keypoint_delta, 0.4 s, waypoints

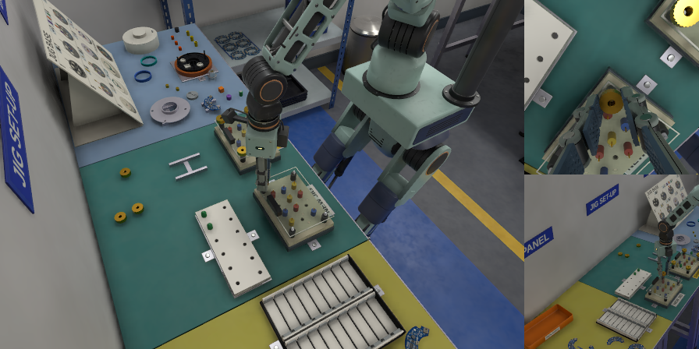R 5 670 549, 0 100 0, 17 0 99, 26. Base. Camera 756, 0 77 64, 100 0 0

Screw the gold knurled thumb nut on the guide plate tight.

R500500500489500535510500464 B500500500
